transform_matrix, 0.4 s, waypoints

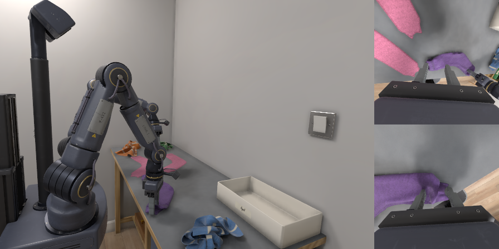R 345 -137 777, 0 0 -100, -54 -84 0, 55. L 465 202 921, 3 -34 -94, 8 -94 34, 42. Base. Camera 94 -906 1231, 44 89 -14, 90 -44 4
right matrix: 0.841 -0.541 -0.004 0.345 -0.541 -0.841 0.005 -0.137 -0.006 -0.002 -1.000 0.777; gripper: 0.055
left matrix: 0.996 0.084 0.032 0.465 0.090 -0.936 -0.340 0.202 0.002 0.341 -0.940 0.921; gripper: 0.042
base: 0.000 0.000 0.000

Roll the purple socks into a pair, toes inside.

right matrix: 0.841 -0.541 -0.003 0.347 -0.541 -0.841 0.006 -0.135 -0.006 -0.004 -1.000 0.775; gripper: 0.015
left matrix: 0.996 0.084 0.032 0.465 0.090 -0.936 -0.339 0.202 0.002 0.341 -0.940 0.921
